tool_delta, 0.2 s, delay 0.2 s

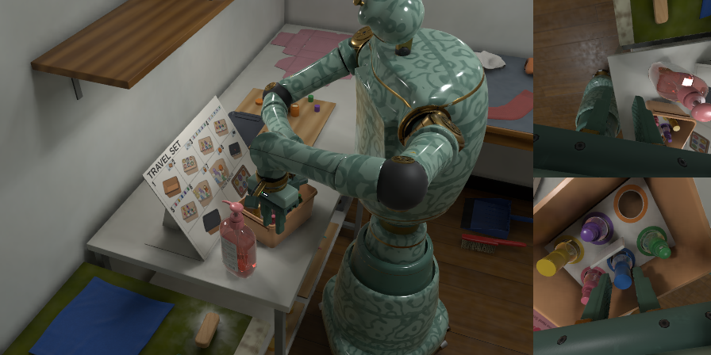R 41 1029 1146, 2 100 -1, 88 -1 47, 29. L 2 862 894, 2 100 0, -72 1 69, 28. Base. Camera 1898, -1 63 78, 100 2 0

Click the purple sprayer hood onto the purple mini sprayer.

R511505449500500511500 L500500500 B500500500
